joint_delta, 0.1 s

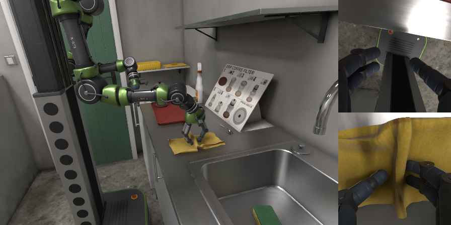R joints 13 -2 93 16 -53 155, 511 -298 17, 1 0 -100, -99 -12 -1, 23, tips 0 -18 145, 12 22 146, -12 22 146. L joints -7 -33 128 38 -83 106, 263 130 83, 0 0 -100, 17 -99 0, 40, tips 0 29 146, 12 -28 147, -12 -28 147. Torso joints 816. Base. Camera 306 -1042 453, 12 92 -36, 99 -15 -6

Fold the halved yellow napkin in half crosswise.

R500500497500501499493t500504500i500496500m500496500 L500501500500500501501t500500500i500500500m500500500 B500500500
